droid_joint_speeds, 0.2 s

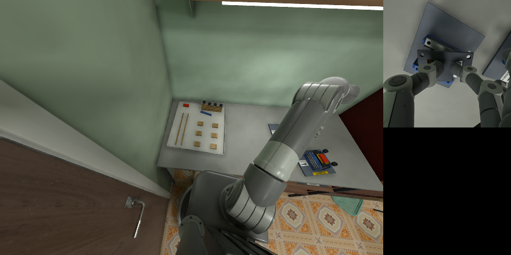R joints 20 59 -31 64 7 77 70, 625 -416 127, -1 0 -100, -80 -60 0, 8, tips 0 -17 176, 30 95 176, 0 14 178, -30 98 175. Torso joints 830. Base. Camera 8 172 835, 52 13 -85, 24 -97 0

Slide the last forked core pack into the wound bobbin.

[0.16, 0.33, -0.20, -0.58, 0.10, 0.37, 0.73, 1.00, 0.000, 0.000, 0.000, 0.000, 0.000, 0.000, 0.000, 0.000, 0.000, 0.000, 0.000, 0.000, 0.000, 0.000, 0.000, 0.00]
